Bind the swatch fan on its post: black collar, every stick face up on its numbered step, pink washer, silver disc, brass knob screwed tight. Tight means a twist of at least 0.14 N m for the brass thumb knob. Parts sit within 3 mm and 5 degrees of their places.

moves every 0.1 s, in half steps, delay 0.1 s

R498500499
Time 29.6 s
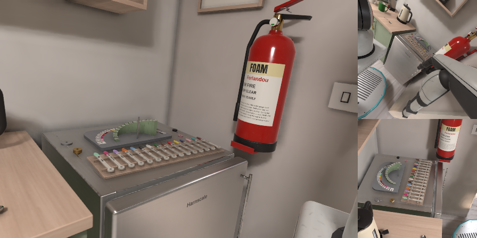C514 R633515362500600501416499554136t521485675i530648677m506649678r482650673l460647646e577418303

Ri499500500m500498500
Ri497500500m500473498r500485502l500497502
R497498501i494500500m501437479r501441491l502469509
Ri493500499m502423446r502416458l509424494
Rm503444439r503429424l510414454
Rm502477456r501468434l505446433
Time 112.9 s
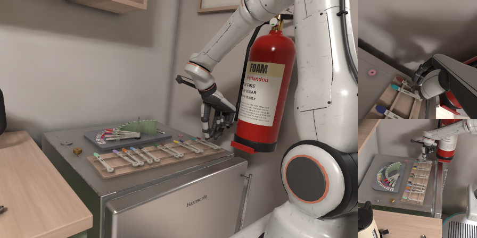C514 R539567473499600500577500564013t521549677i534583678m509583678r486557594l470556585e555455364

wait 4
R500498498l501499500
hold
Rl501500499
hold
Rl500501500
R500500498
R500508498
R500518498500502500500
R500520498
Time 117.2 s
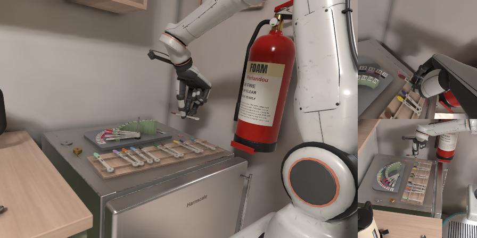C514 R504546470500600501557500582005t521553677i534579678m509580678r485561579l469560572e550454360

R362496494498466502500
R362500494500466504500
R366502492500468504500
R370502493500468504500
R384506494500472504500
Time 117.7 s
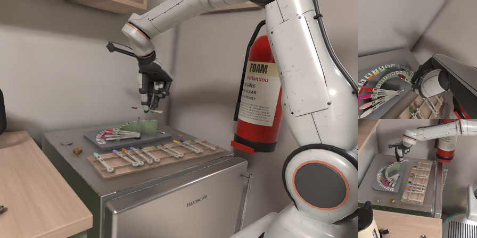C514 R468546468500600499530501595005t521553677i534579678m509580678r485561579l469560572e536460366

R410510496502478504500
R448518496502486504500
R482524498
R498518500
hold
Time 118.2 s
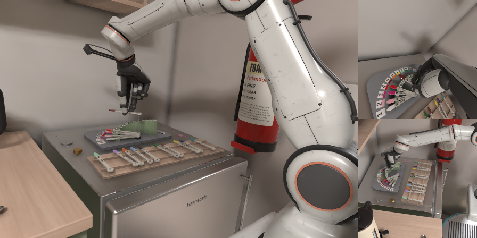C514 R454550467500600499520501598005t521553677i534579678m509580678r485561579l469560572e530464369

hold
R504498500
hold
hold
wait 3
R502502498500502500500t503516495i498492497
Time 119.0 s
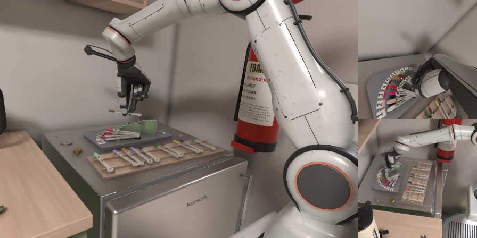C514 R454550468499600499520501598005t521553677i534579678m509580678r485561579l469560572e531464369

R502506498500506500500m499493497
R502506500
R502504500
R502502500
R500502498
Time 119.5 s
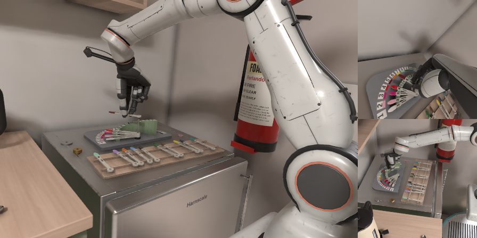C514 R455552468499600499522501597005t522553677i534579678m509579678r485561579l469560572e530464369

R500502498
hold
R502500500
hold
R500498500
hold
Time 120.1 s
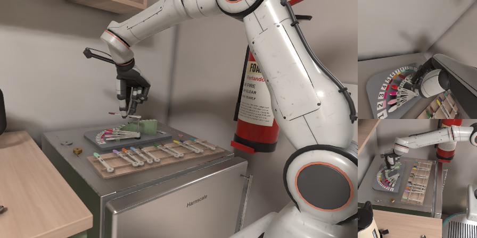C514 R454553468499600499522501598005t521553677i534579678m509580678r485561579l469560572e530465369

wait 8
R502498498
R502502498
R502504498
R502508498
R502510498
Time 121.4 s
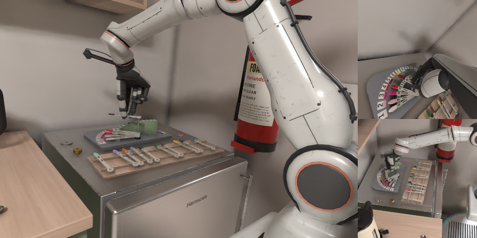C514 R454554468499600499522501598005t521553677i534579678m509580678r485561579l469560572e529465369

R502512500
R502512500
R502512498
R502512498
R502510500
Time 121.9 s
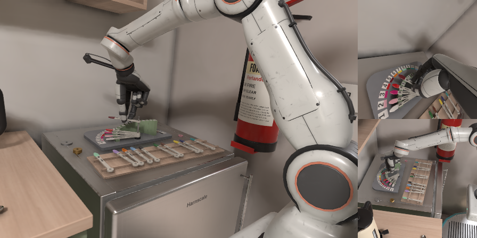C514 R454557468499600499522501598005t521553677i534579678m509580678r485561579l469560572e529465370

R502512500
R502512498
R502512498
R502510498
R502510500
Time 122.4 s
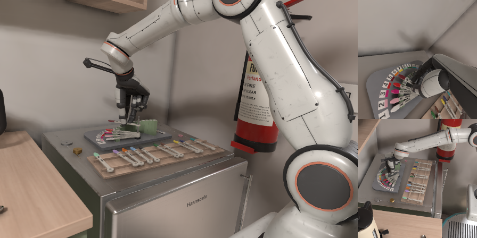C514 R454561468499600499522501597005t521553677i534579678m509580678r485561579l469560572e528466371

R502512500
R502512500t502517494m500494497
R502512498
R502512498
R502512498
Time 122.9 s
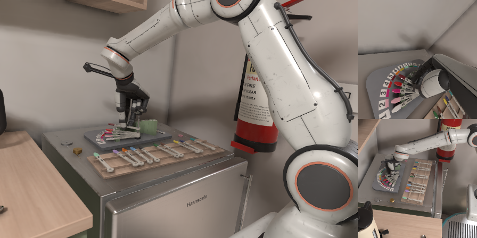C514 R454565468499600499522501597004t521554677i534579678m509580678r485561579l469560572e527467371

R502510500
R502506500
hold
hold
Rt501508498i499496499m499497499
Rt499500500i500499500m500499500
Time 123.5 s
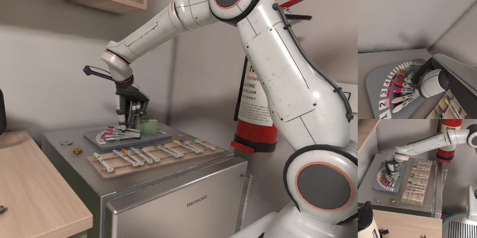C514 R454566468499600499522501597004t521554677i534579678m509580678r485561579l469560572e527467372

Rt500499500i500501500m500501500
Rt500498500i500501500m500502500
Rt500498500i500502500m500502500
Rt500497500i500503500m500503500
Rt500495500i500506499m500504500r500498505l501498504
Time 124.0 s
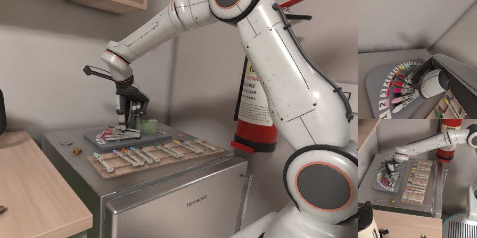C514 R454566468499600499522501597009t521552677i534581679m509582678r485561579l469560572e527467372

Rt500495500i499506499m500502500l500498504
Rt501495500r500497510l501497508
Rr500499506l500499505
Rr500500505l500501504
Rr500500503l501500502
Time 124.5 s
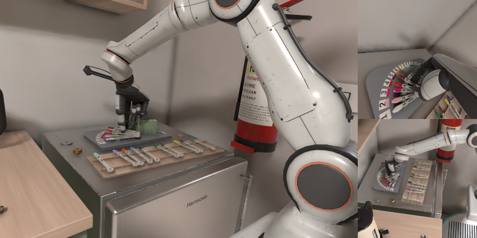C514 R454566468499600499522501597018t522546676i533586677m509585678r485558589l469557580e527467372

Rr500500503l501500502
R502496500i501501501
R502490500t500500501r500499502l500500502
R502480500i501500501
R502458498t500502500l501499501
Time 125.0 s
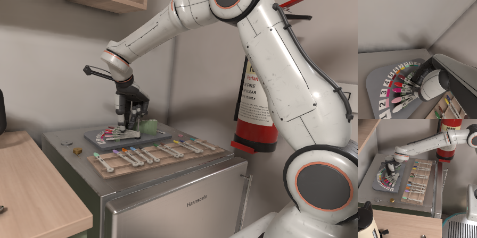C514 R455566468499600499522501597019t522545677i534586678m509585678r486558593l469557583e527467371

R502432498i500499500r500500501l501499501
R506416487500504500500
R514416465500514500500i500499500
R526440433500524500500
R538478402498534498500
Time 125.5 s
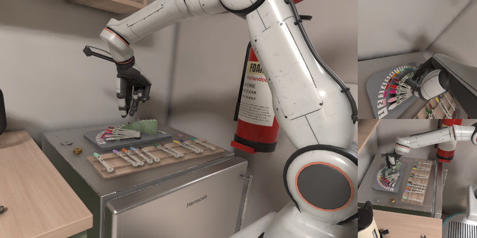C514 R456547463498600500529500596017t522547677i534586678m509585678r486557594l470556584e533461364

R544516386498542498500t500502499i499498499m500499499
R544538382498544498500t500506499i499496499m500497499r500500498l501500499
R543550388498540498500t500502500i500498500m500499500r500500499l501500500
R540558396496538498500t500505499i500497499m500497499r500500498l500500499
R537560408496534498500t500510497i499495498m500495498r500500496l500500496
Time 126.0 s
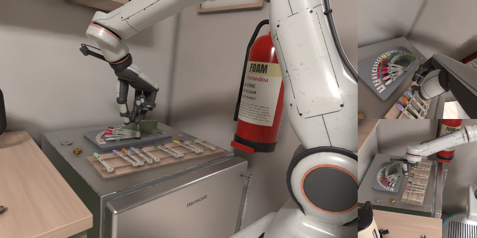C514 R467554433498600501561500579010t522551676i533583678m509583677r486557593l470556584e537456354

R531558425496528496500t499498500i500501500m500501500r500500501l500500501
R520548452496518498500
R511538475r500500503
R507524491496502498500t500497501m500501501
R504510498
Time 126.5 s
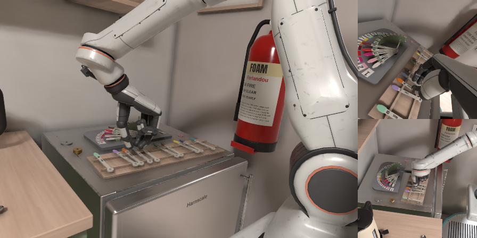C514 R472567419499600500574500567012t521550676i533583678m509584677r486557594l470556585e535457353

hold
hold
hold
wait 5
R502508498
R504518498500498502500
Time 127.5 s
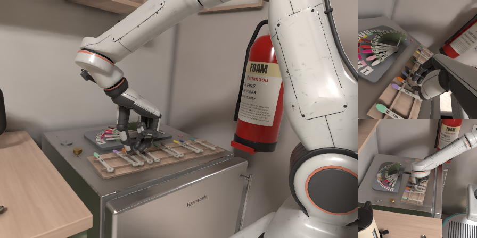C514 R473567419500600499574500567013t521549676i533583678m509584678r486557594l470556585e534457353

R504520498
R504514498
R502508498
hold
R500502498500504500500
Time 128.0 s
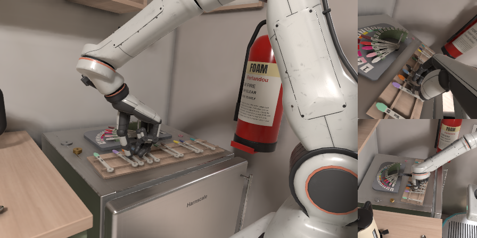C514 R473571419499600499574501567012t521549676i533583678m509582677r486557594l470556585e534458354

R498504498500508500500
R498506498500508500500m500502501
R498508496500506500500
R500504498500504500500
R502502498t500503500i500498500m500497500
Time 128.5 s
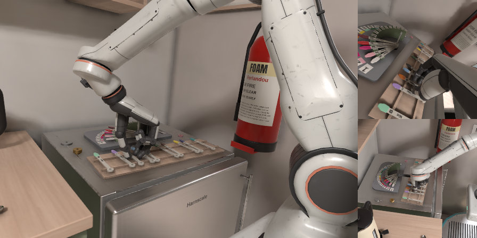C514 R472573418500600500578500563013t521549676i533583678m509584678r486557594l470556585e531459355

R502502500t500505500i500496500m500495500
Ri500496500m500495500
Rt501505500i500495500m500494500
Rt501502499i500499500m500498499
Rt501507498i499498499m500497498r500501498l501500498
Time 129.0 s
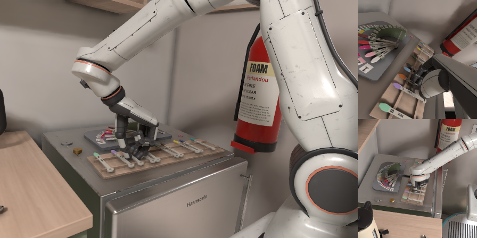C514 R472573418500600500578501563006t521552677i534580678m509579679r486557594l470556585e531459355

Rt502512496i499496498m499496497r500500496l501500496
Rt502513496m499495497r500500496
Ri499495498m499494497r500500496l501501496
Rr500500496l501501496
Rr500501496
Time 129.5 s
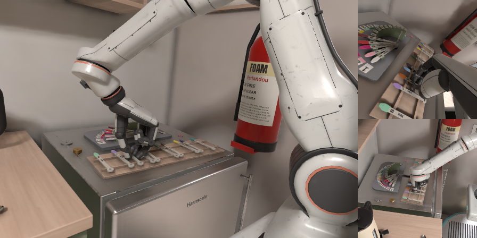C514 R472573418500600499578501563005t521553676i534580678m509579678r486557589l470556580e531459355

Rt501512497r500501496l500501497
R504490500r500501496l500501497
R504476500
R499454510500498500500r500501496l500501497
R493438521500494500500
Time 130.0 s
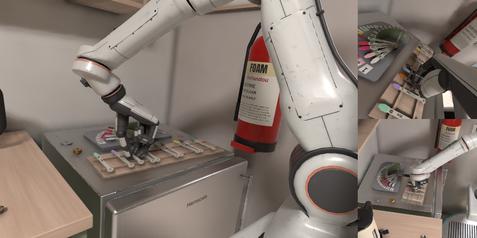C514 R472570418500600499578500563005t521553677i533580678m508579678r486558583l470558575e533458354

R489424545500488500500
R482418564500482502500m500494498r499502499l500501499
R479422580500480502500
R473428593502476500500
R470452605502472500500t500512496r500502499
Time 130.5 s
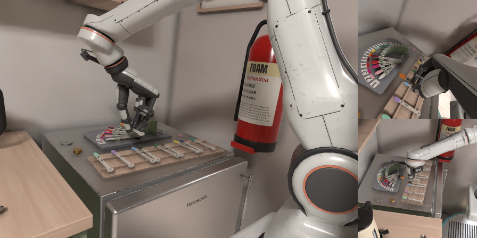C514 R467550434499600499568502574005t521553677i533580678m509579678r486560580l469560573e534459358

R469478611502470502500
R469494613502470502500
R469502609502470502500
R474508588504474502500
R480514564504482504500
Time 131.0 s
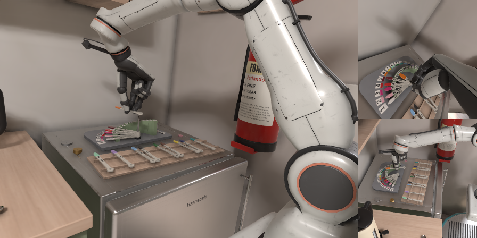C514 R458546464500600497545502589005t521553677i533580678m509579678r486561580l469560572e527467370

R490518535504490504500
R498522514
R500514498
hold
hold
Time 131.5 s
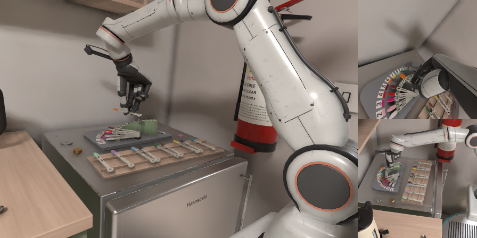C514 R455550470499600498539502592005t521553677i533580678m509579678r486561580l469560572e526468373

R502500500
hold
hold
hold
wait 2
R502500498502496500500t501514495i499494498m500493497
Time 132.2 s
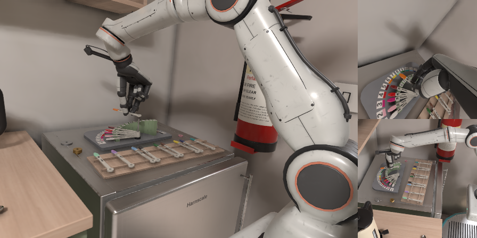C514 R455551470499600499539502592005t521553677i533580678m509579678r486561580l469560572e526468373

R502504496502492500500i499493498
R502506498t501515495
R502504502
R502502500
R500500498
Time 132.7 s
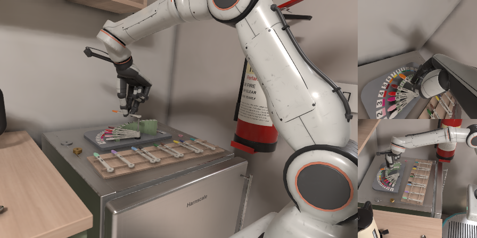C514 R455552470499600500536501593004t521553676i534580678m510579678r486561580l469560572e526468372

R500500498
R502500500
R502500500
hold
R500498500
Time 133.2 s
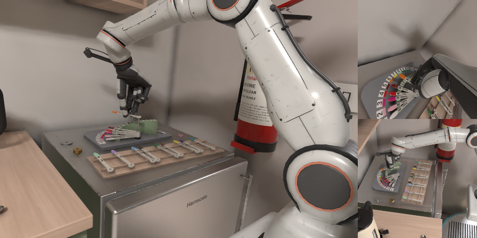C514 R455553470499600500536501593004t521553676i534579678m510579678r486561580l469560572e526468372

hold
R500498500
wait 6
R502498500
R504500498
R504502498
R502504498
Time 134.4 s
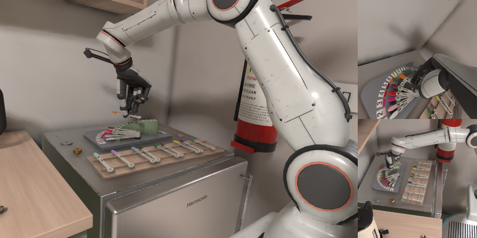C514 R455553470499600500536501593004t521553676i534579678m510579678r486561580l469560572e526468372

R502506500
R502510500
R502512498
R502512498
R502512500
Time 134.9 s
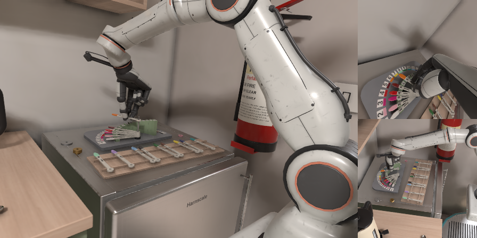C514 R455556470499600500536501593004t521553676i534579678m510579678r486561580l469560572e526468372

R502512500
R502512498
R502512498
R502512500
R504512500
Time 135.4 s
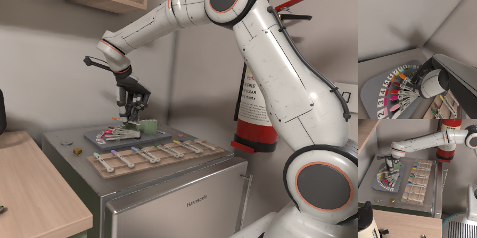C514 R455560470499600500536501593004t521553676i534579678m510579678r486561580l469560572e525469373

R504512500
R502512500
R502512498
R502512498
R502512498
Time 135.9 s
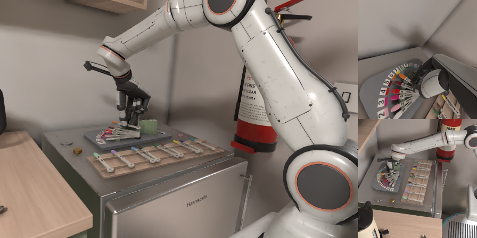C514 R455564470499600500536501593004t521553676i534579678m510579678r486561580l469560572e525469374

R502512500
hold
hold
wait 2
Rt501507498i499497499m499496498
Rt501500500i500499500m500499500
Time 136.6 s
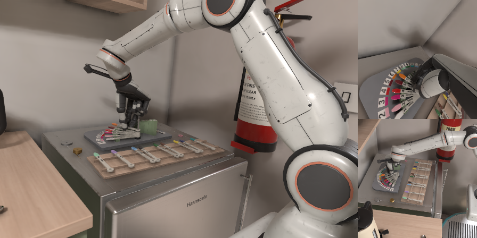C514 R455565470499600500536501593004t521553676i534579678m510579678r486561580l469560572e524470374

Rt500499500i500501500m500501500
Rt500499500i500502500m500502500
Rt500498500i500503500m500503500
Rt500497500i500503500m500503500
Rt500496500i500504500m500503500
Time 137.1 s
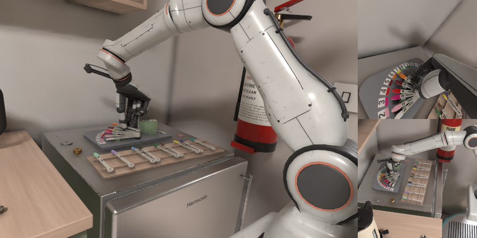C514 R455565470499600500536501593009t521551677i534582678m509582678r486561580l469560572e524470374

Rt500495500i500505500
hold
hold
Rt499500500i501503501
Rt500502500i501503501
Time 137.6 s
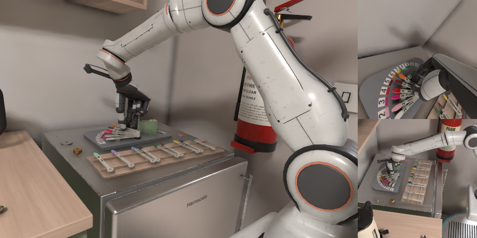C514 R455565470499600500536501593016t520547677i533585678m509584678r486561580l469560572e524470374

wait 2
R502490500i501504501
R502480500
R502460500
R502440500i500500501m500502500r500499501l500499501
R515424496500502500500i499497500m500501500r501496504l500497504
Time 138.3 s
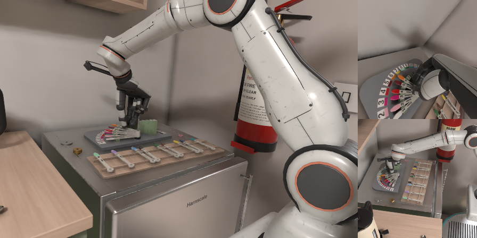C514 R455560470499600500536501593017t521548676i534588678m509584678r486561580l469560572e526468373

R536418488500508500500r501496506l501496506
R565440479500514500500r500498509l501498507
R594474471498520500500r499499506
R615504463498524500500l501500502
R617520463498524498500r499500503l500500502
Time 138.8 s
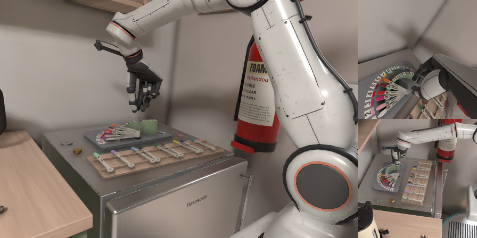C514 R471546466498600500547501588016t521548676i533586678m509585678r486557589l469556580e538459364

R619532462498524498500t501502499i500498499m500498499r500500504l501499504
R613542465498524498500t501506499i500496499m499496499r500501502l501500502
R611548465498522496500t501501500i500498500m500498500r500500502l501500502
R609550466498522496500t501504499i500497499m500497499r500500499l500500499
R594548471500520498500t500498501i500501500m500501500r500500501l500500501
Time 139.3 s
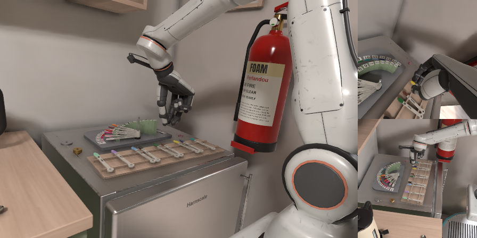C514 R501556456498600500564501577010t522551676i533583678m509583678r486557593l470556584e551453356

R573546476500516498500r500500501
R550540484498510496500
R525532491498506498500
R509522495
hold
